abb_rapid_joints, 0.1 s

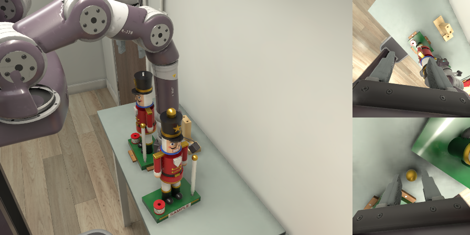R joints -10 70 30 76 -10 4 -120, 407 -129 31, 0 -1 -100, -63 -78 1, 42. L joints -13 16 17 116 -1 31 -126, 382 115 360, 1 1 -100, 64 -77 0, 67. Torso joints 927. Base. Camera 116 -797 780, 34 73 -59, 91 -42 1
T_ROB_R: MoveAbsJ [-10.3,69.7,30.5,76.1,-10.3,3.9,-120.4], vmax, fine, tool0;
T_ROB_R: g_MoveTo 42.4;
T_ROB_L: MoveAbsJ [-13.4,15.5,17.1,116.3,-1.0,30.6,-126.0], vmax, fine, tool0;
T_ROB_L: g_MoveTo 66.8;
Set_torso [926.8];
Set_base [0.0,0.0,0.0];

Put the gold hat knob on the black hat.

T_ROB_R: MoveAbsJ [-10.4,72.7,30.2,73.5,-10.6,3.6,-119.9], vmax, fine, tool0;
